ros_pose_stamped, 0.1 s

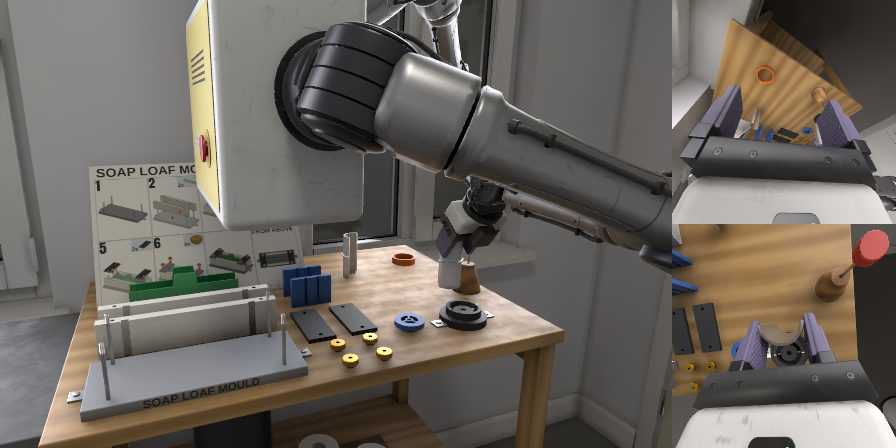R 366 37 133, -1 62 -78, 100 1 0, 46. L 533 319 277, 0 0 -100, 36 -93 0, 94. Base. Camera -162 -673 387, 36 90 -24, 93 -37 0
right_pose: {position: {x: 0.3660, y: 0.0369, z: 0.1330}, orientation: {x: -0.665, y: -0.671, z: -0.231, w: 0.233}}
right_gripper: {position: 0.0457}
left_pose: {position: {x: 0.5326, y: 0.3194, z: 0.2766}, orientation: {x: 0.983, y: 0.183, z: 0.000, w: 0.001}}
left_gripper: {position: 0.0940}
base: {forward: 0.0000, left: 0.0000, turn_left: 0.000}

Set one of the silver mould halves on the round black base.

right_pose: {position: {x: 0.3606, y: -0.0031, z: 0.1340}, orientation: {x: -0.673, y: -0.663, z: -0.234, w: 0.230}}
right_gripper: {position: 0.0360}
left_pose: {position: {x: 0.5326, y: 0.3200, z: 0.2770}, orientation: {x: 0.983, y: 0.183, z: 0.000, w: 0.000}}
base: {forward: -0.0001, left: 0.0001, turn_left: 0.000}
